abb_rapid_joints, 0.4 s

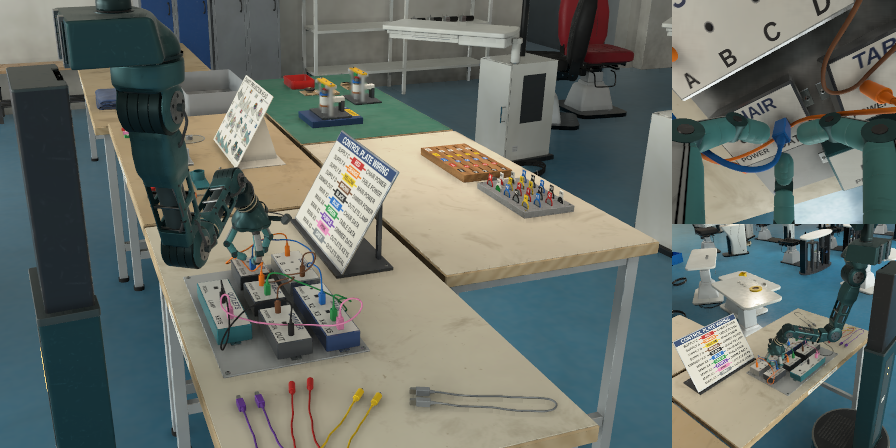R joints -52 11 99 -15 -74 -158, 358 317 891, -1 0 -100, -87 -49 1, 29, tips 0 -23 137, 19 11 136, -19 11 137. Torso joints 757. Base. Camera -182 -1478 1744, 37 85 -37, 92 -40 0
MoveAbsJ [-52.3,11.1,99.3,-14.8,-73.8,-157.8], vmax, fine, tool0;
g_MoveTo 28.5;
Set_thumb [0.0,-23.2,136.7];
Set_index [19.1,11.0,136.3];
Set_middle [-19.4,11.2,136.8];
Set_torso [757.4];
Set_base [0.0,0.0,0.0];

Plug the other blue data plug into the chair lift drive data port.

MoveAbsJ [-52.5,10.7,96.8,-15.2,-71.0,-156.8], vmax, fine, tool0;
g_MoveTo 18.0;
Set_thumb [0.0,-16.8,136.5];
Set_index [15.2,9.1,136.3];
Set_middle [-14.4,8.2,136.8];
